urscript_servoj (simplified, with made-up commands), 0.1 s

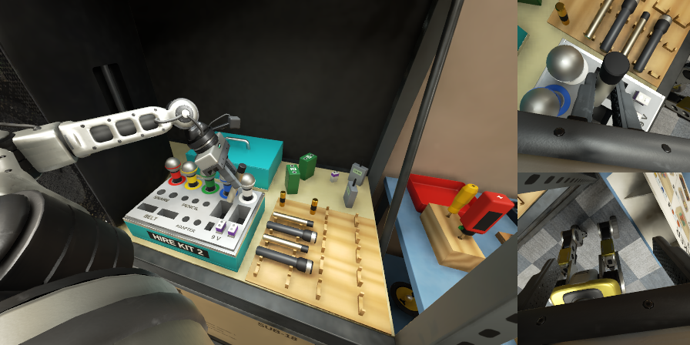R joints 117 48 -80 128 -57 101 -95, 281 -152 1166, 0 0 -100, 0 -100 0, 110. L joints 112 102 -111 115 -76 68 -37, 368 390 1020, 35 -37 -86, -75 -67 -1, 19. Torso joints 454. Base. Head 43 35. Camera 104 60 1344, 59 56 -58, 68 -73 0
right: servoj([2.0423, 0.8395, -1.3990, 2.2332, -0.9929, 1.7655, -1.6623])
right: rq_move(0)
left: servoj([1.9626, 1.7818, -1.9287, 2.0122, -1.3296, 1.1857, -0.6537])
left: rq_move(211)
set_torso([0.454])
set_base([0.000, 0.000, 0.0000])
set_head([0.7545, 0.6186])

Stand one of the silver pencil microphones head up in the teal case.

right: servoj([2.0412, 0.8397, -1.4001, 2.2352, -0.9952, 1.7646, -1.6618])
left: servoj([2.0541, 1.9680, -2.0147, 1.9277, -1.2279, 1.1767, -0.8951])
left: rq_move(255)
set_torso([0.455])
set_base([0.000, 0.000, -0.0003])
